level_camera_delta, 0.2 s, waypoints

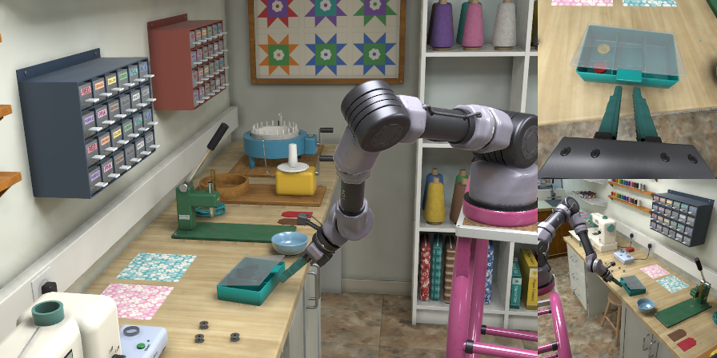R 20 754 1600, -66 71 25, 35 0 94, 18. Camera 801, -1 29 96, 100 3 0

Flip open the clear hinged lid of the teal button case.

R489502503498498497500
